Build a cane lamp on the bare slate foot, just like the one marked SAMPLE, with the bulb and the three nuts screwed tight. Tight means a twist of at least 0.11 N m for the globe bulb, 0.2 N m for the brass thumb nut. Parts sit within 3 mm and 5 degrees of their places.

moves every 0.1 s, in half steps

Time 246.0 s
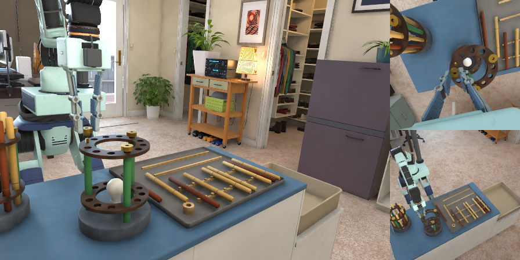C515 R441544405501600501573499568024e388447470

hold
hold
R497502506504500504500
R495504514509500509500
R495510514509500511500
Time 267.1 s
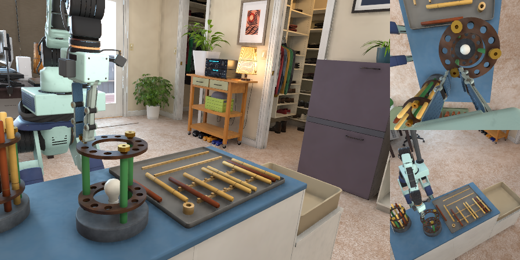C515 R437550408494600506578509438024e399449475

R508504501498536502500
R508504501498542502500
R510504501496568502500
R510504501492596505500
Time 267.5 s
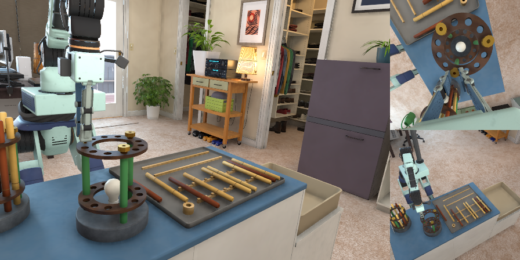C515 R437550409494600507550509414024e401449476

R510504499493608507500e521502512
R512504499493610507500e521504510
R512504497492610505500
R512504497490604505500
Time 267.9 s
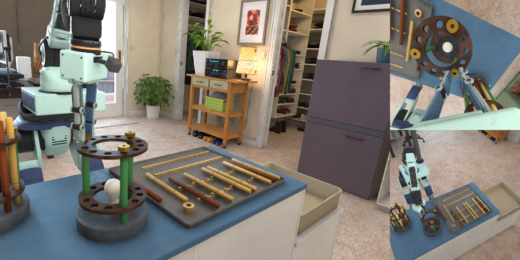C515 R437550409493600507470505405024e406449478

R510504495492564503500
R510504495496524498500
hold
hold
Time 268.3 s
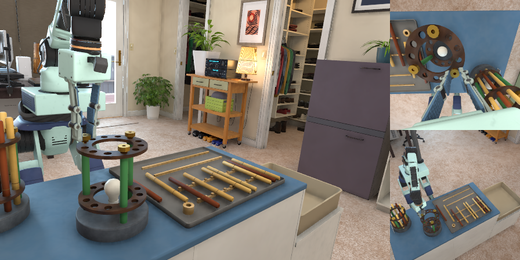C515 R437550409493600507444502417024e408450480

R502502498500500500500
hold
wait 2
R500500500
hold
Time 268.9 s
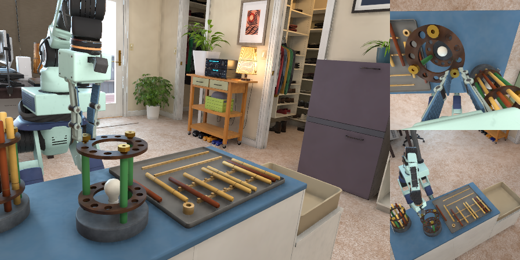C515 R437550409493600507444502417024e408449480

hold
hold
R500502498500500500510
R504502498498500498509
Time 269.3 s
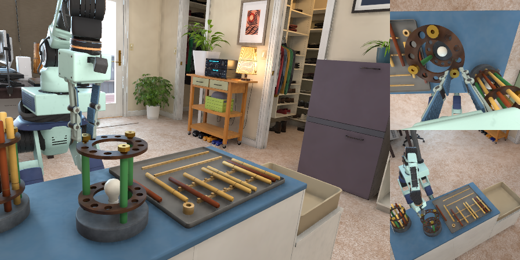C515 R437550409493600507444502417027e408449480

R508504497
hold
R504500500500488498500
R500500500504448496500
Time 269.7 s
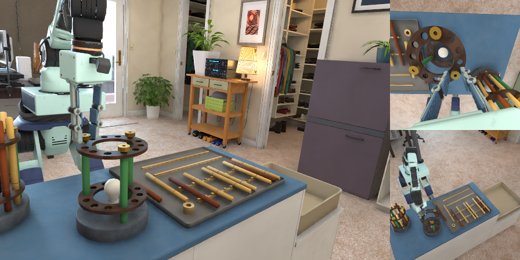C515 R438551409494600506451502413033e408449480

R498500500506410496500
R498500498505392494500
R500500500507390493500
R500500500507390493500
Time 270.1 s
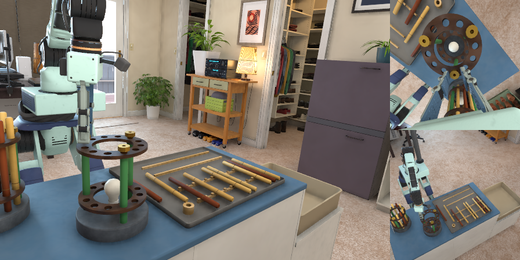C515 R438550409494600506530508405033e403449477

R500502500507388493500
R500500500507390493500
R500500500507390493500
R500502500507390493500
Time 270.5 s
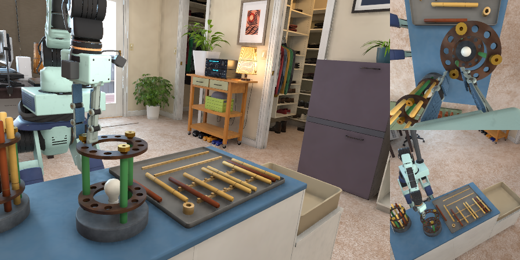C515 R438550409494600507586508450033e399449474

R500502500507390493500e472504482
R500500500507390493500
R498500500507388493500
R500500500507388493500
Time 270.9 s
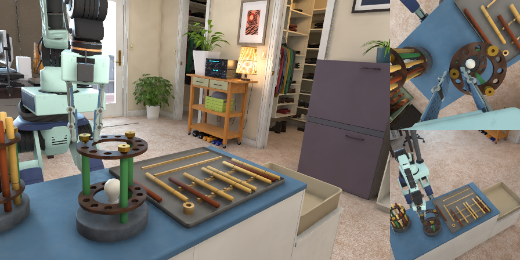C515 R438551409494600507591503541033e393450470

R500500500507390493500
R500500500507390493500
R498500500507390493500
R500500500507390493500
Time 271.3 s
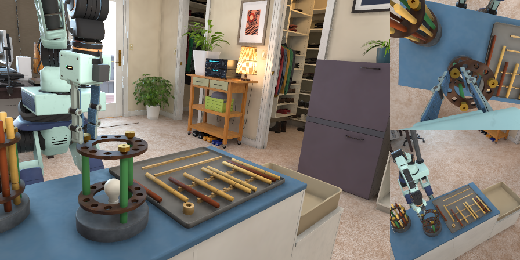C515 R438550409493600507529495595033e389451467

R500502500505390494500e475508484
R500502500505390494500
R500500500507390493500
R500500500508388495500
